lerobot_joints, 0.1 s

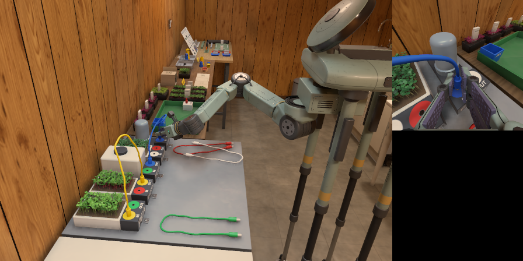R joints 55 103 -101 118 -143 89 107, 831 -108 84, 70 -52 -48, -60 -80 -1, 14. Torso joints 619. Base. Camera 560 1157 751, 7 -89 -45, -100 -9 2
{"j1.pos": 54.7, "j2.pos": 103.5, "j3.pos": -100.6, "j4.pos": 117.6, "j5.pos": -142.9, "j6.pos": 88.5, "j7.pos": 107.3, "grip.pos": 11, "t1.pos": 618.8, "forward.pos": 0.0, "left.pos": 0.0, "turn_left.pos": 0.0}

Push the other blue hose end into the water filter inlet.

{"j1.pos": 54.5, "j2.pos": 103.0, "j3.pos": -101.0, "j4.pos": 117.3, "j5.pos": -143.2, "j6.pos": 88.2, "j7.pos": 107.5, "grip.pos": 0, "t1.pos": 618.7, "forward.pos": -0.1, "left.pos": 0.0, "turn_left.pos": 0.0}
